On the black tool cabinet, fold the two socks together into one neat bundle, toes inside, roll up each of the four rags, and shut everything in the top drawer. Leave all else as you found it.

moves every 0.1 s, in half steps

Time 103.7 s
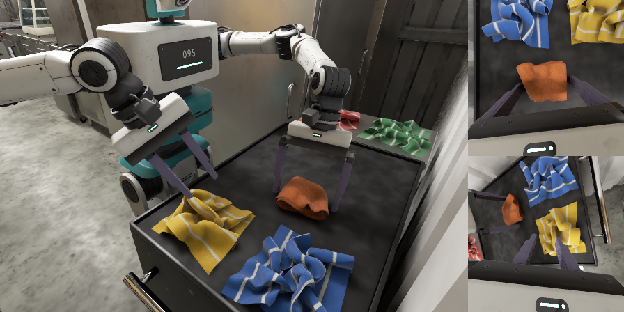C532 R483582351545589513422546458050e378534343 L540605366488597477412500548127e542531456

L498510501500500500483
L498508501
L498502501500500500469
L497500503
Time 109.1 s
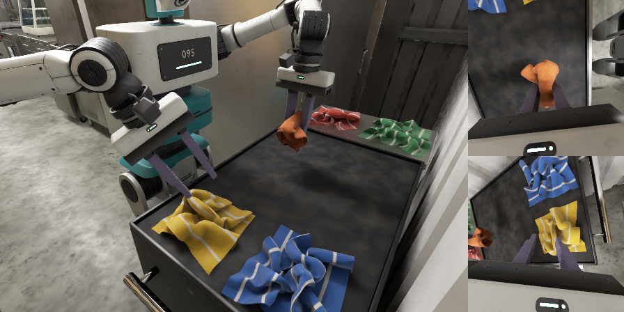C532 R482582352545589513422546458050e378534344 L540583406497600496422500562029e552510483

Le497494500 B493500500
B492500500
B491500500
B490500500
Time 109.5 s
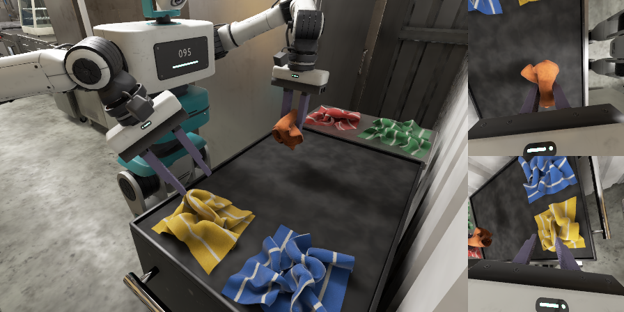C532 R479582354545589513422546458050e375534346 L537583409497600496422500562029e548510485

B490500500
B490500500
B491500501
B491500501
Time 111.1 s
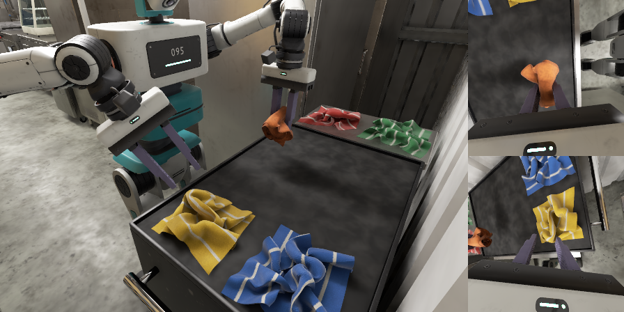C532 R473582359545589513422546458050e369534351 L532583413497600496422500562029e542510491

hold
hold
hold
hold
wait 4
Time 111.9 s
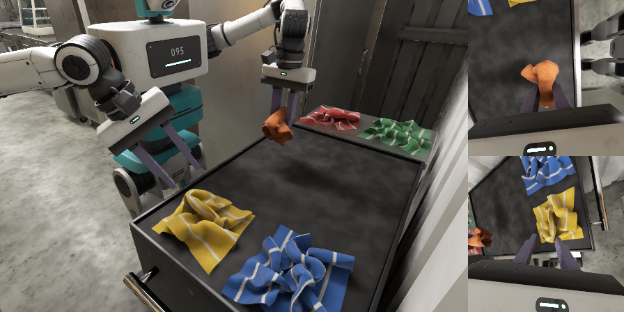C532 R473582359545589513422546458050e369534351 L532583413497600496422500562029e542510491

Re500514497
hold
Re505518496
Re505520496
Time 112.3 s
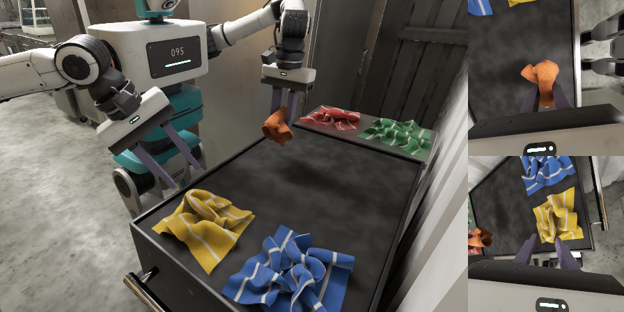C532 R473582359545589513422546458050e369537350 L532583413497600496422500562029e542510491

Re505520496 Le502502499
Re505518496
Re504518499 Le502504499
Re506520498 Le502502499
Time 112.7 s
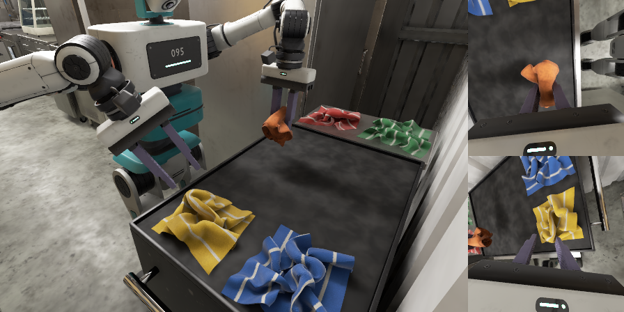C532 R473582359545588513422546458050e370541350 L532583413497600496422500562029e542511491

Re507520499
Re506524498 Le497492500
Re509526498
Re512526498
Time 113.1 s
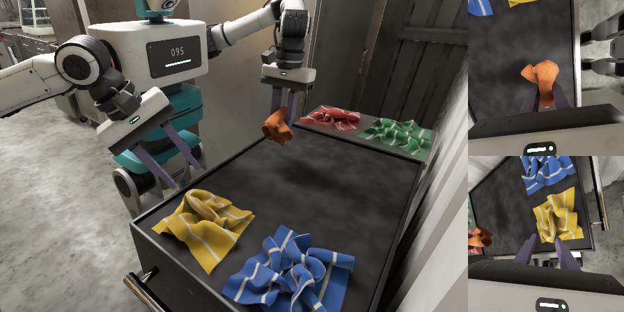C532 R473582359545589513422546458050e372546349 L532583413497600496422500562029e542510491

Re512528498
Re514532499
Re517538499
Re518542501
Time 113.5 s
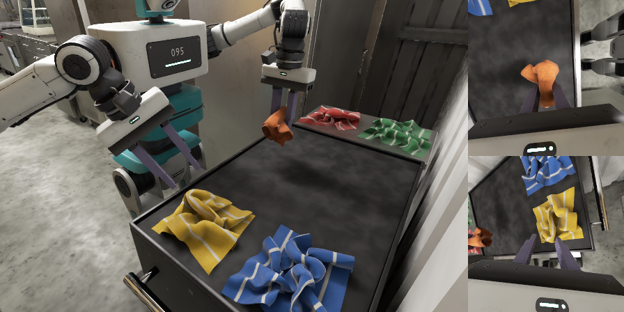C532 R473582359545588513422546458050e375553349 L532583413497600496422500562029e542510491

Re524544501
Re528548503
Re535554505
Re537556508
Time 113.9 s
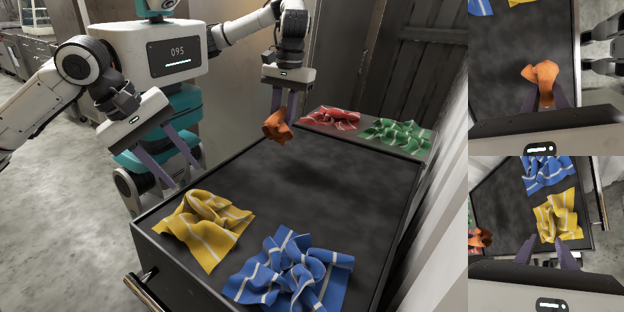C532 R473582359545588513422546458050e381564350 L532583413497600496422500562029e542510491

R488504507502500496500e510550515
R473506514507502489500e462536526
R463508522510502484500e442540539
R460510524511500481500e446562554
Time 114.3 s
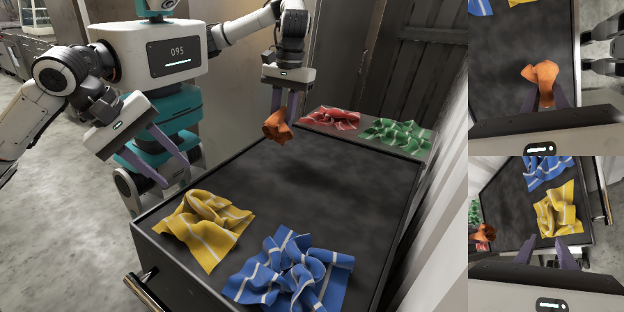C532 R467583362554583517426556462050e376574356 L532583413497600496422500562029e542510491

R458516524511502478500e454578570
R454520526514502476500e451580588
R453522528516502475500e457580603
R456526528516502475500e461570611
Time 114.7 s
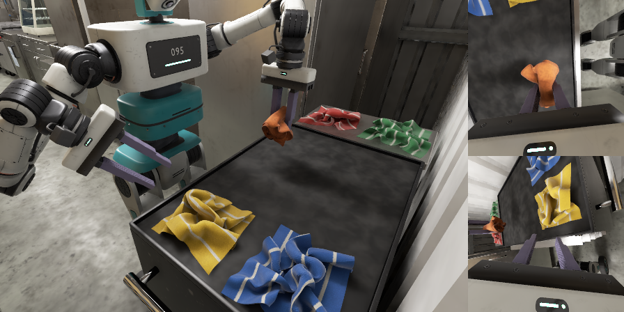C532 R457588368569568524438573470050e365592375 L532583413496600496422500562029e542510491

R459530528516500475500e461554614
R460532527517500473500e474548618
R463536524517500473500
R469542522516500472500
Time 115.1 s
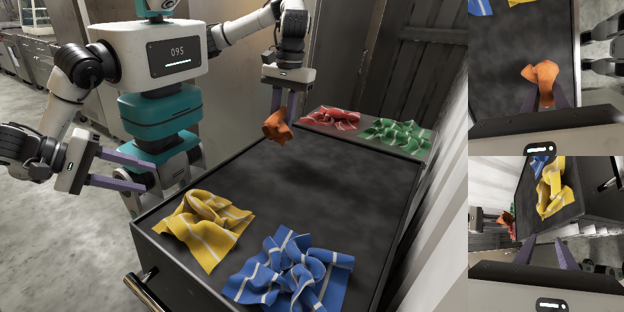C532 R448595373582549531455587480050e360603402 L532583413496600496422500562029e542510491

R475546520514498473500
R483548514514498473500
R489552509514500473500
R492558506512500473500e504502546
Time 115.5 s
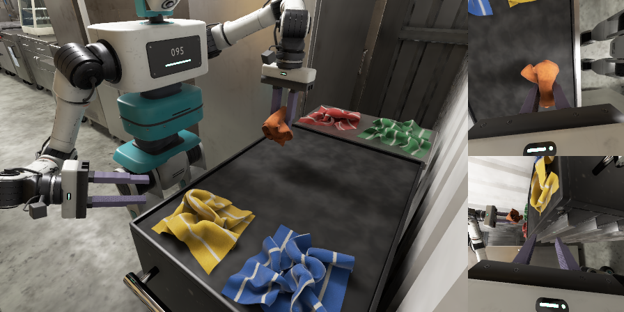C532 R445606376590526535476596491050e363609420 L532583413497600496422500562029e542510491

R498560504510500474500e501500530
R507554499508500478500
R515542496506500485500
R509522498
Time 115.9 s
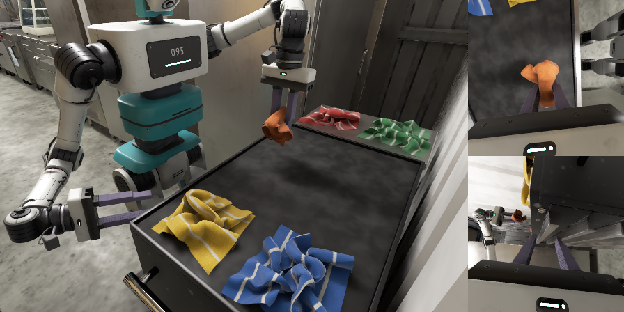C532 R446617376593510537491599496050e366610425 L532583413497600496422500562029e542510491

R503506500500500500500
hold
hold
R504500499
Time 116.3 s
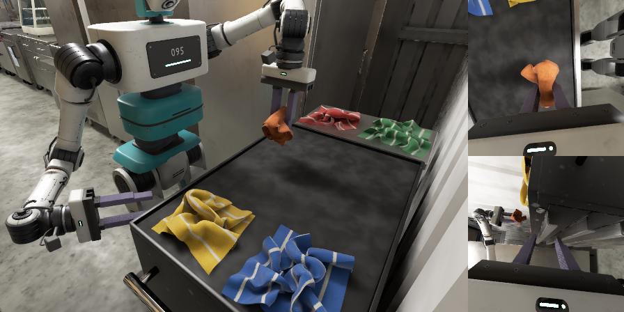C532 R446617376593511536490599496050e366610425 L532583413497600496422500562029e542510491

R510500497
R516500495
R521502494
R523504494
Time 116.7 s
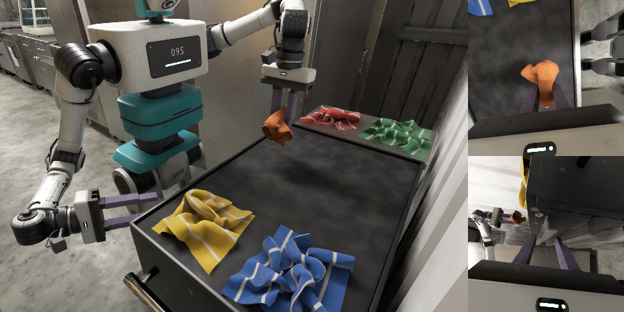C532 R450617375592511537490599496050e368611423 L532583413497600496422500562029e542510491

R523502494
R522502495
R522502495
R519502495
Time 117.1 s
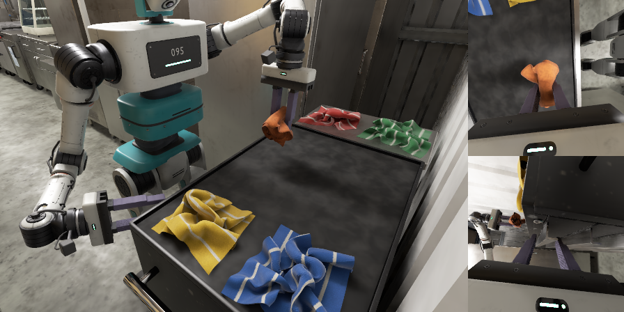C532 R455618374592511537490599496050e370612421 L532583413497600496422500562029e542510491

R513502497
R506502498
R502500499
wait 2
R500500500500500500460
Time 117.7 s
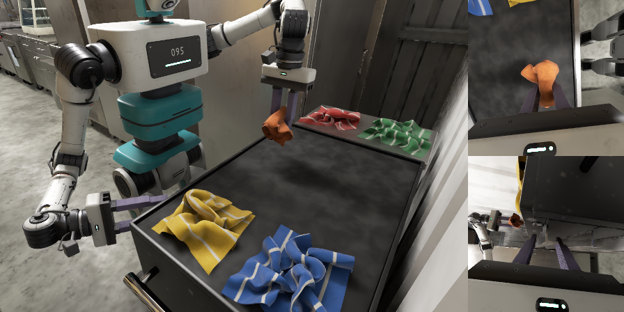C532 R457618374592511536490599496050e371612421 L532583413497600496422500562029e542510491

R500500500500500500460
R500500500500500500460
R500500500500500500460
R500494500499500498471
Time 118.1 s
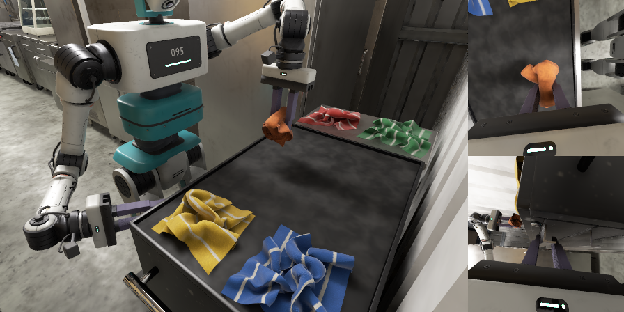C532 R457618374593509537491600497028e371613421 L532583413497600496422500562029e542510491

hold
hold
hold
R498496501
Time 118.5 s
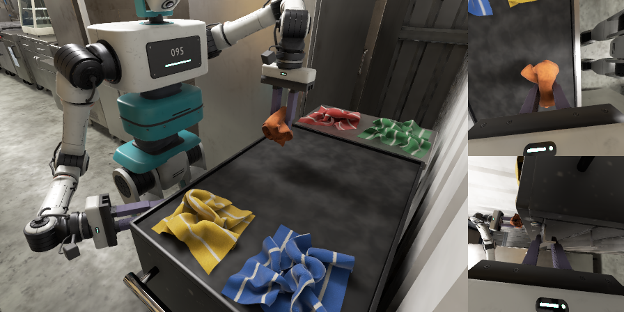C532 R456618374593507537493600498028e372613421 L532583413497600496422500562029e542510491

R495496504
R493496508
R490496510
R489496512
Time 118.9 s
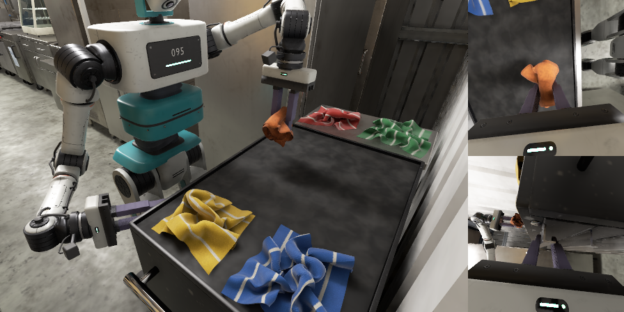C532 R456618374593507536493600498027e371613422 L532583413497600496422500562029e542510491

R487496513
R486496514
R483496517
R481496518
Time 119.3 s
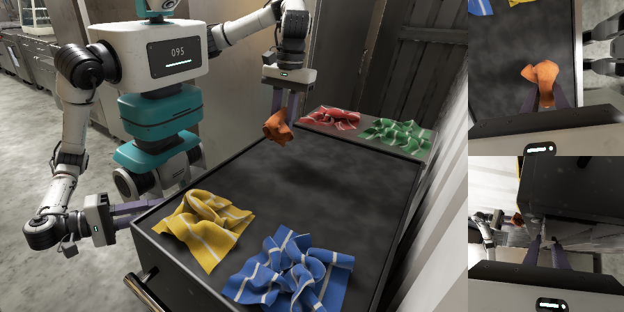C532 R455618375593507536493600498027e371612423 L532583413496600496422500562029e542510491

R483496517
R487496513
hold
hold
hold
